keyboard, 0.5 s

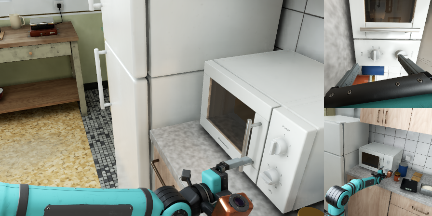R 221 545 574, 90 2 43, -9 -97 22, 110. Camera 607, 0 49 87, 100 0 0

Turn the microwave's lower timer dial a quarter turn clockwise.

> a14 r5 s5
